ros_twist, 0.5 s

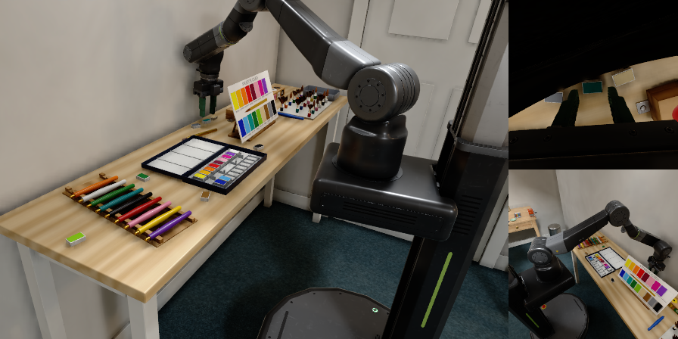R 653 -391 43, 5 -2 -100, -38 -93 0, 41. Base. Camera 98 857 497, 24 -86 -45, -95 -31 7

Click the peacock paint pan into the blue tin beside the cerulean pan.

twist: {linear: {x: 0.003, y: 0.003, z: -0.031}, angular: {x: 0.00, y: 0.00, z: -0.01}}
gripper: {position: 0.041}
cmd_vel: {linear: {x: 0.000, y: 0.000}, angular: {z: 0.000}}
